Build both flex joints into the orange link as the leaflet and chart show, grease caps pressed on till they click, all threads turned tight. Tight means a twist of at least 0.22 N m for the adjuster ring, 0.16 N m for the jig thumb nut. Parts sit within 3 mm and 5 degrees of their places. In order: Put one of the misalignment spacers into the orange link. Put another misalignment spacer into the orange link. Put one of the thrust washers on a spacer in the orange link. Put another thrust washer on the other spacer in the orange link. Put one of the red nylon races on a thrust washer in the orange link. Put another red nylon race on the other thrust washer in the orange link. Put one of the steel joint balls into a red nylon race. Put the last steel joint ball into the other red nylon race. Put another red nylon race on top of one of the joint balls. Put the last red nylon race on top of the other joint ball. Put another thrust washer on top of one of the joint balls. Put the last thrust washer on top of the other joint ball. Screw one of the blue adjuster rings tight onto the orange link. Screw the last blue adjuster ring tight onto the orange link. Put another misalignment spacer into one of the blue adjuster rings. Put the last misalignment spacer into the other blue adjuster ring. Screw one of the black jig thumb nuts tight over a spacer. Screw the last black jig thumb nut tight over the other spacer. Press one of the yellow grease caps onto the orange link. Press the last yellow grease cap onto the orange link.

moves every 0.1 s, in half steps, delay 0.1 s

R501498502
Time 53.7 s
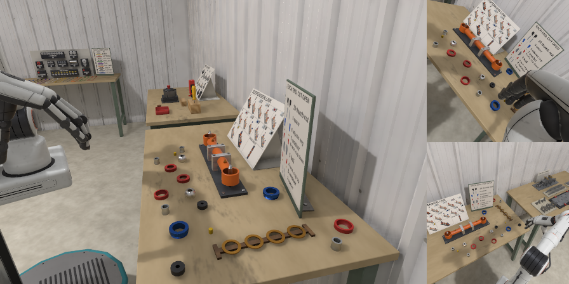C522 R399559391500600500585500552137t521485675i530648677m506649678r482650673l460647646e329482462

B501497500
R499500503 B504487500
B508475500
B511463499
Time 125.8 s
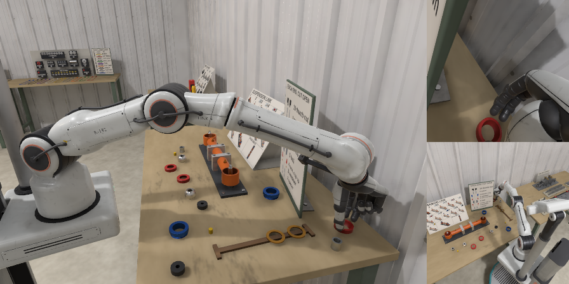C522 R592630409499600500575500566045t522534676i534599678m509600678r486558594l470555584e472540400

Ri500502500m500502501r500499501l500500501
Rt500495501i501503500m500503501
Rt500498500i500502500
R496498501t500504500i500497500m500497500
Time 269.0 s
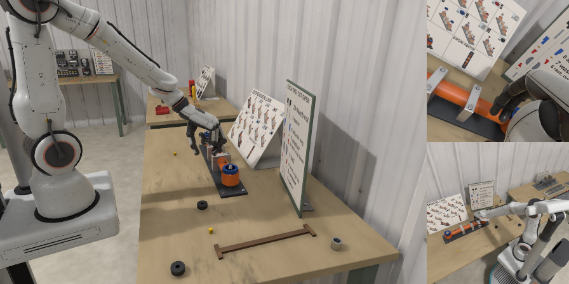C522 R490605482500600501600500504046t521533677i534600678m509600678r486557594l470555585e395481420

R534504378
R543504379
R552508387
R558510391
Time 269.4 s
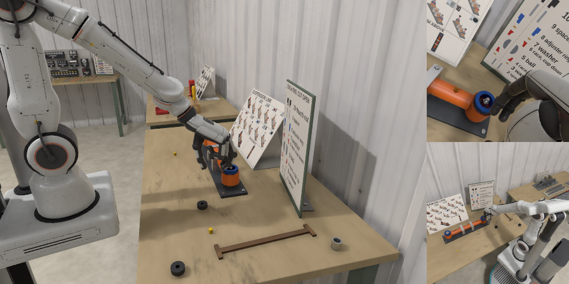C522 R500607452500600501600500504046t521533677i534600678m509600678r486557594l470555585e391481415

R562512398
R565510408
R565508418
R565504425
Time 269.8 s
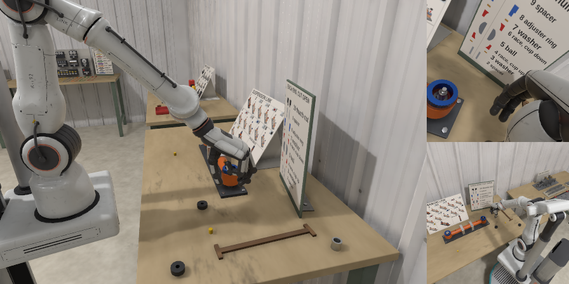C522 R513610432499600501600501503046t521533677i534600678m509600678r486557594l470555585e401481416

R569504425
R575508423
R583512423
R593512421
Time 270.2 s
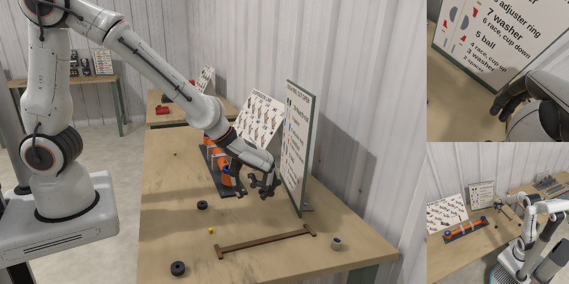C522 R527612418499600500600501503046t521533677i534600678m509600678r486557594l470555585e411483414

R598514424499500498500
R604514426
R605512430
R606512434
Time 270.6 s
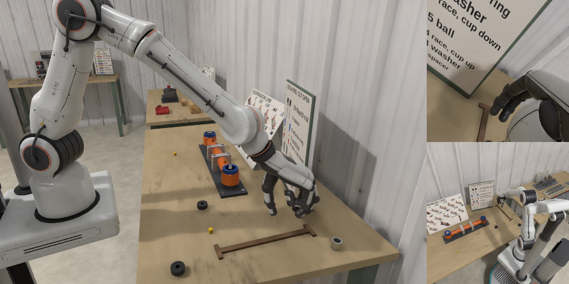C522 R552615399498600500600502504046t521533677i534600678m509600678r486557594l470555585e435493407

R606512438
R597510443
R576506457
R555504470
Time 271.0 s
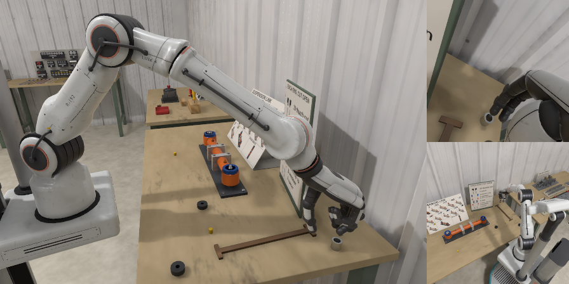C522 R570618387498600500600502504046t521533677i534600678m509600678r486557594l470555585e448504401

R531500487
hold
hold
hold
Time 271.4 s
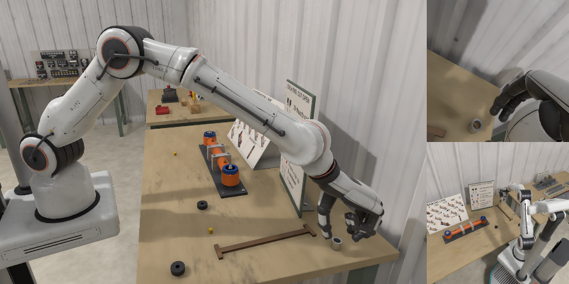C522 R576618384499600500600501503046t521533677i534600678m509600678r486557594l470555585e453509399

hold
R499500503
R499500503
R500500506
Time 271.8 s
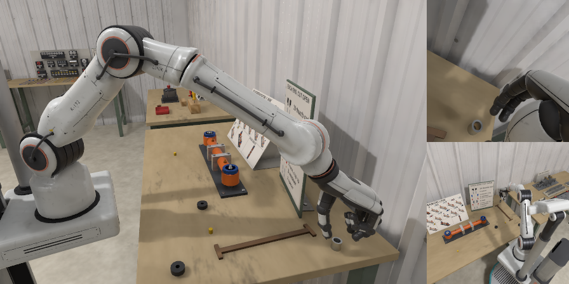C522 R576618384500600500600500503046t521533677i534600678m509600678r486557594l470555585e453509399

hold
hold
hold
R499504511t500504500i500496500m500496500
R503512520t500506500i500495500m500494500
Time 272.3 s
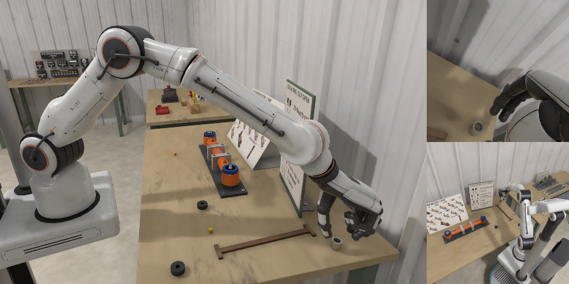C522 R577619385500600500600500503046t521533677i534600678m509600678r486557594l470555585e453509400

R503520522t500506500i500495500m500494500
R502526518t500503499m500498499r500500499
R499536511t501509498i499495499m500496498r500501497l500501497
R498544505t500501500i500498500m500499500r500501500l500501500
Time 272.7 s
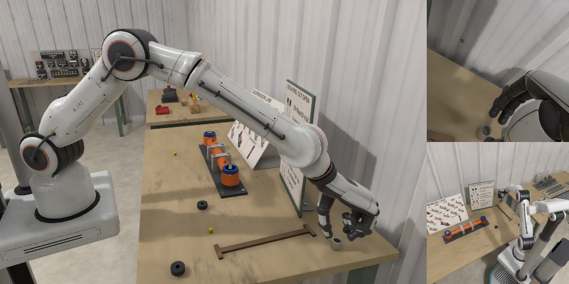C522 R578623389500600500600500503033t521540677i534595678m509594678r486557594l470555585e455511401

R498534501t500498501r500500501l500500501
R498518501
hold
hold
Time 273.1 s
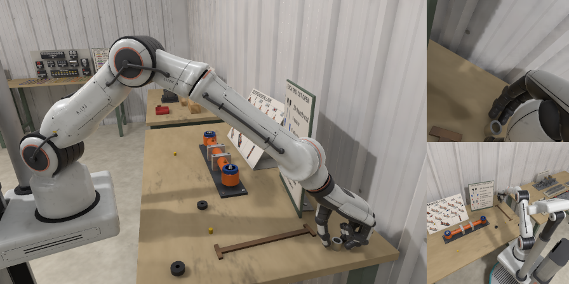C522 R578631389500600500600500503032t521540677i534593678m509593678r486557594l470555585e458514400

hold
R498498501
hold
R497496499
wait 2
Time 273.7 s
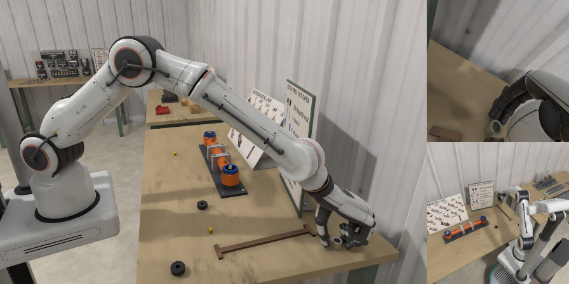C522 R578631389500600500600500503032t521540677i534593678m509593678r486557594l470555585e458514400

hold
Rt500506500i500495500m500495500
hold
Rt500506500i500494500m500495500
Rt500505500i500494500m500495500
Rt500505500i500494500m500495500
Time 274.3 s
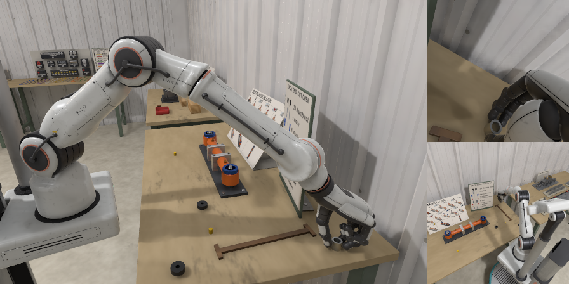C522 R578631389500600500600500503020t522546677i534587678m509587678r486557594l470555585e457514400

Rt500500499i499499500m500495500
Rt500505498i499497499m500499499r500500499l501500499
Rt501510497i499496498m500498498r500501497l501501497
Ri499495498r500500496l501501496
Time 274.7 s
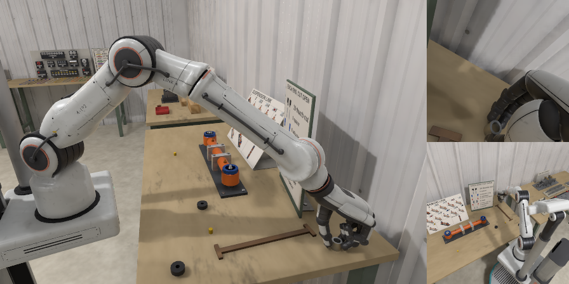C522 R578631389500600500600500503018t521546677i534585679m509585678r486557594l470555584e457514400

Rm500497499r500500496l501501496
Rr500500496l501501496
Rr500500496l501501497
Rt501509498r500501496l500500497
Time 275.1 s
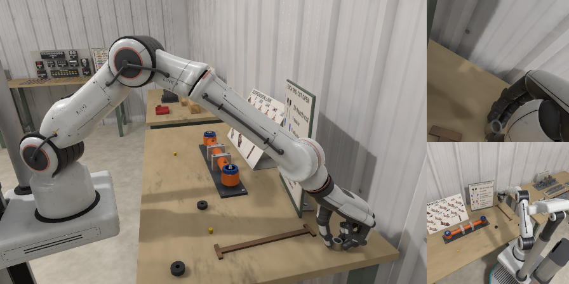C522 R578631389500600500600500503017t521547677i534585678m509585678r486557589l470557580e457514400

Rm500496498r499501496l500500497
Rr499501496l500501497
R496486501t501510497i499494498r499501496l500501497
R496466501r500501497l500501497
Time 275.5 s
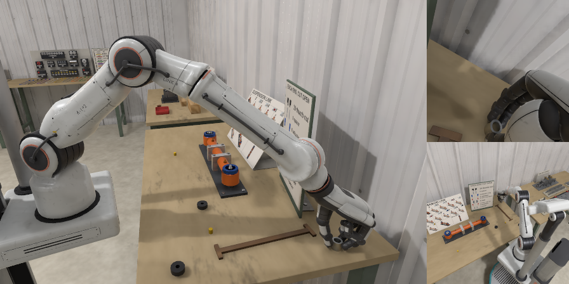C522 R578631389500600500600500503017t521547677i534585678m509585678r486558584l470558576e457514400

R489448504t501511497r500502497l500501498
R473446507
R448454514r499502499
R419468524t501511497i499493498m499495498
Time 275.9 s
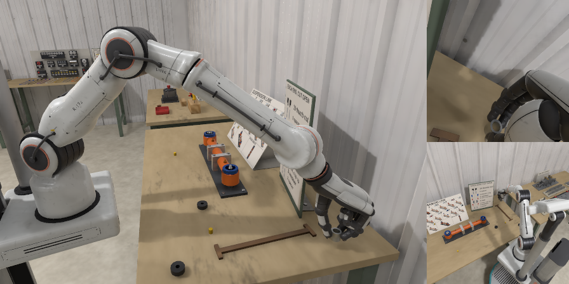C522 R575622390500600500600500503016t521548677i534585678m509585678r486560580l469559573e453508401

R397476533
R387478539r500501499
R382478545
R383478553
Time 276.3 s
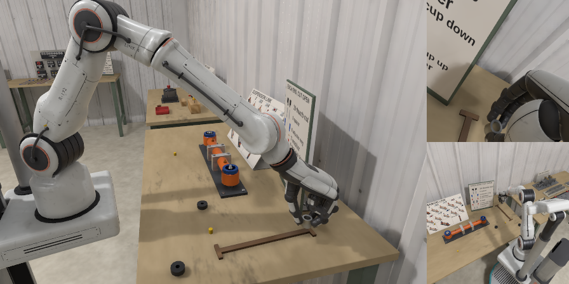C522 R552615398502600500600498503016t521548676i534585678m508585678r486561580l469559573e431491407

R389478566
R398476578
R413478585
R432480585
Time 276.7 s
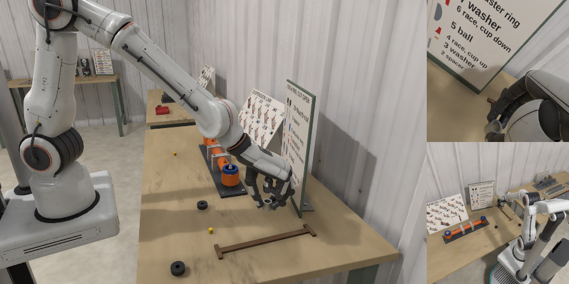C522 R529610413502600500600498503016t521548676i534585678m508585678r486561579l469559572e411483413

R448482583
R458482586
R466482592
R470482603
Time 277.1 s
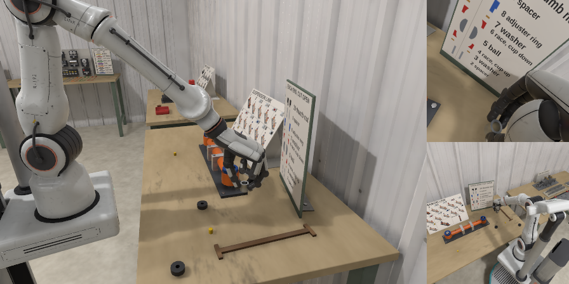C522 R518606431501600499600499503016t521548676i534585678m508585678r486561579l469559572e401481416

R474482615
R479482622
R484486613
R488496589
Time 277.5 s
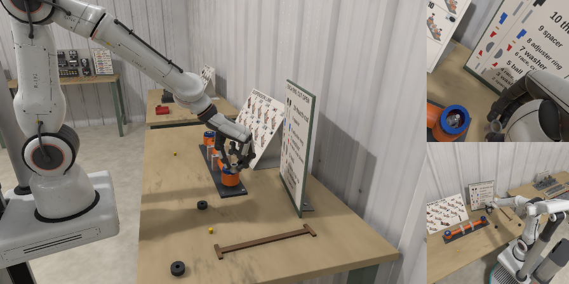C522 R513602453501600499600499503016t521548676i534585678m508585678r486561579l469559572e399481418

R492506558
R496506527
hold
hold
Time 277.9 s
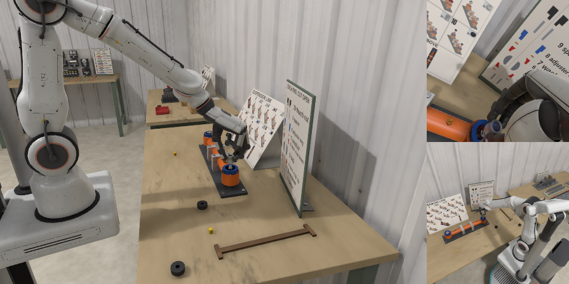C522 R511603467500600499600500503016t521548676i534585678m508585678r486561579l469559572e402482421

hold
hold
hold
hold
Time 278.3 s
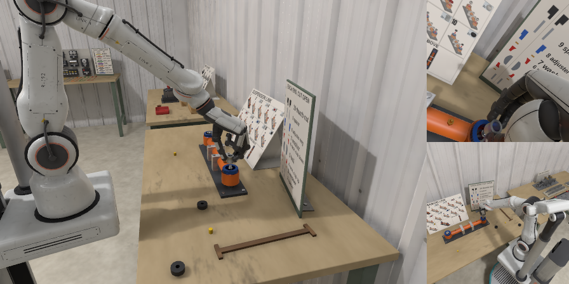C522 R511603467500600500600500503016t521548676i534585678m508585678r486561579l469559572e402482421

R501498497
hold
R499500498
hold
hold
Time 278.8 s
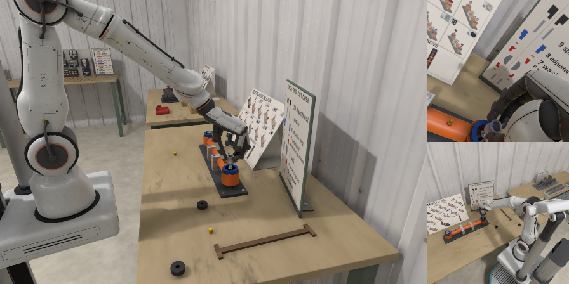C522 R511603467500600500600500503016t521548676i534585678m508585678r486561579l469559572e402482421

R497504499
R497510499
R497516499
R499518498
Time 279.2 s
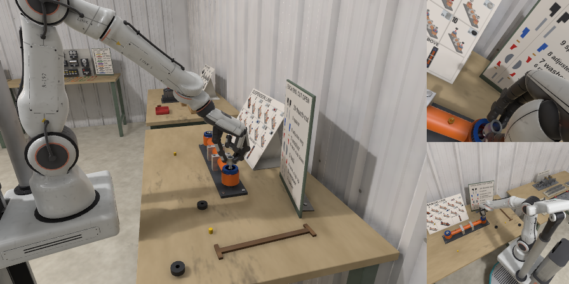C522 R511605467500600500600500503016t521548676i534585678m508585678r486561579l469559572e403482421

R499518498
R500518500
R500514500
R497508499
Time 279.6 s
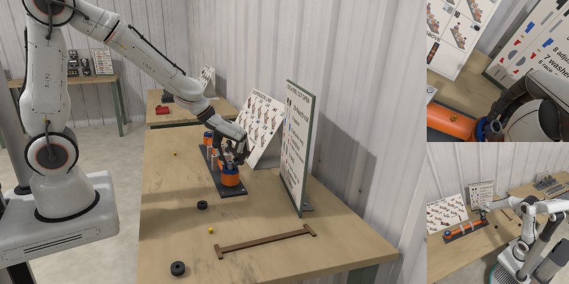C522 R511609467500600500600500503016t521548676i534585678m508585678r486561579l469559572e405482422

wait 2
R499500498
Rt501505499i499497499m500498499
Rt500499500i500501500m500501500
hold
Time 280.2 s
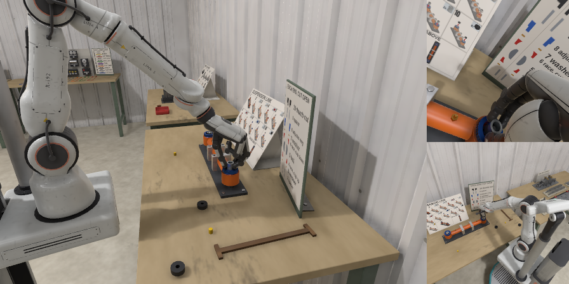C522 R511610467500600500600500503016t521548677i534585678m508585678r486561579l469559572e406483423

Rt500498500i500502500m500502500
Rt500498500i500503500m500502500
R499498498t500496500i500504500m500503500
R498482494500498500500t500490500i500511500m500508500r500499502l500500503
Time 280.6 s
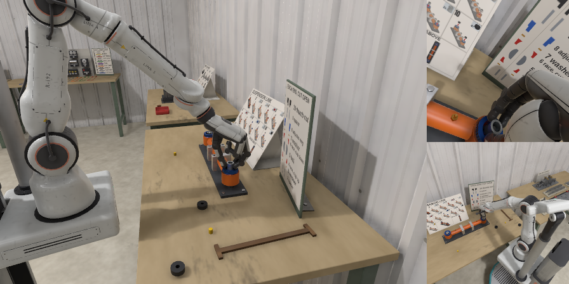C522 R511610467500600500600500503020t521546676i534587678m508587678r486561579l469559572e406483423

R498466488t500485500i500516500m500513500r500497509l500499505
R497468467500496500500t500485500i500515500m500515500r500498506l502495506
R497482448500492500500t500491500i500508500r500496506l501497507
R494496434500488500500r500498505l500500504
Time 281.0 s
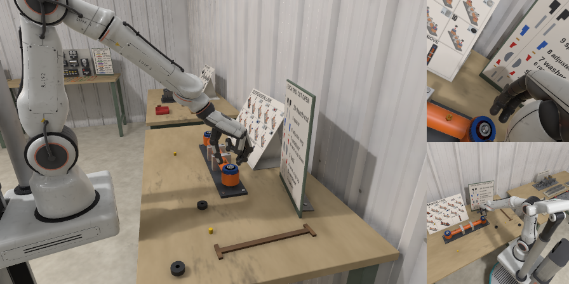C522 R511605464500600500600500505050t521531677i534603678m508601678r486558586l469557578e402482420

R492506427500486500500r500498504l500501504
R492510433500488500500r500500503
R494508441500490500500r500501502
R494506447500490500500r500501502l501499501
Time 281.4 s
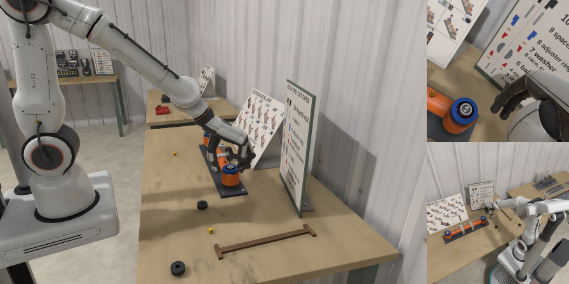C522 R510605449500600500599500515057t521527677i534605678m508605678r486556591l469556583e397481416

R494506451500492500500r500501502l501499501
R493506454498492501500
R493506454498492501500
R490506453500492500500
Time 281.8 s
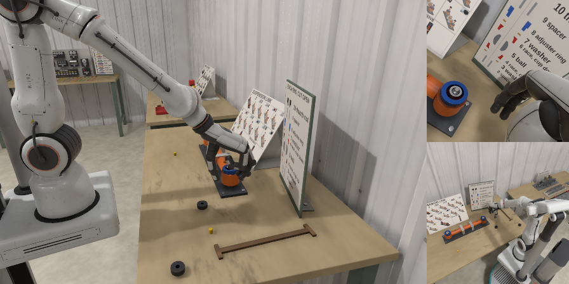C522 R509607439500600500598500521057t521527677i534605678m508605678r486557594l470555584e396481415

R489508451500490500500
R487510443498488501500
R483512434498488501500
R476514424500486500500
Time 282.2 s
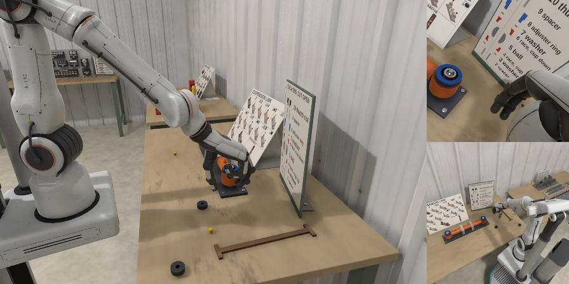C522 R506609427500600500596500529057t521527677i534605678m508605678r486557594l470555584e395481414

R470516413500482500500
R463516405498480501500
R453520396499478503500
R446520392499476503500
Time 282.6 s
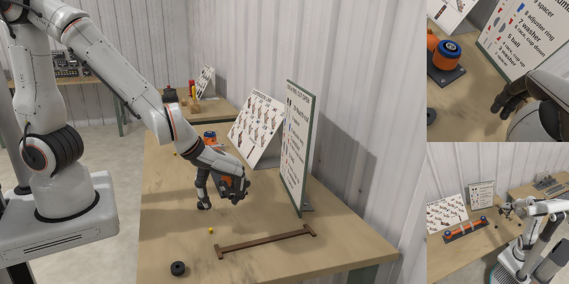C522 R499612406501600501591499542057t521527677i534605678m508605678r486557594l470555584e397481411

R439522390499476503500
R432522394499476503500
R429522398498476505500
R431520405498478505500
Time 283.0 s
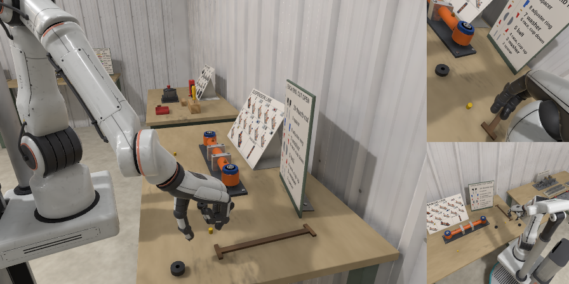C522 R485616382502600501581497558057t521527677i534605678m508605678r486557594l470555584e402482403

R445516428498484505500
R462512452498488505500
R480506477
hold
